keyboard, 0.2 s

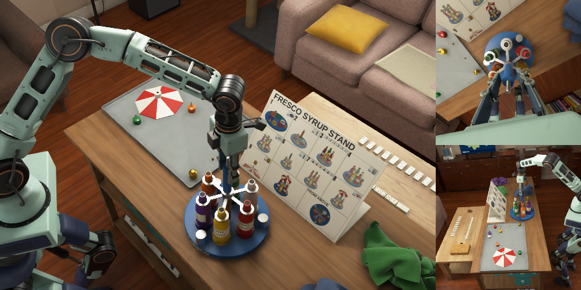R 20 919 697, 0 100 1, 45 1 -89, 43. Base. Camera 1184, -1 76 65, 100 1 0

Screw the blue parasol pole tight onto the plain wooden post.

> r4 k1
